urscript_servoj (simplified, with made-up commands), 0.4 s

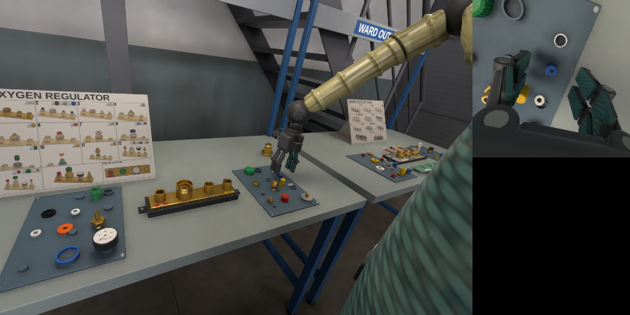R joints 140 46 9 116 -70 -43 48, 625 -412 933, 0 1 -100, -20 -98 -1, 66. Torso joints 701. Camera 181 255 1334, 66 -60 -45, -61 -78 14
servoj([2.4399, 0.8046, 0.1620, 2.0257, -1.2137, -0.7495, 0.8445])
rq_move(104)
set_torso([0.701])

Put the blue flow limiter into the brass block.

servoj([2.3984, 0.7979, 0.1633, 2.0189, -1.2377, -0.7162, 0.8627])
rq_move(179)
